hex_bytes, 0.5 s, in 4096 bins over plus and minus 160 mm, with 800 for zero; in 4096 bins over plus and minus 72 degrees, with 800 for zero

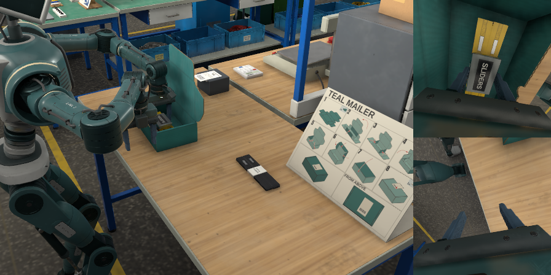R -218 702 1092, -1 100 -1, 89 1 45, 75. L -189 793 1405, 0 100 -1, -89 0 -45, 55. Base. Camera 849, -1 53 85, 100 1 0

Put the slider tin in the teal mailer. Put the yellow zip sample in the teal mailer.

80080080080080080051780680180F80080080050F800800800
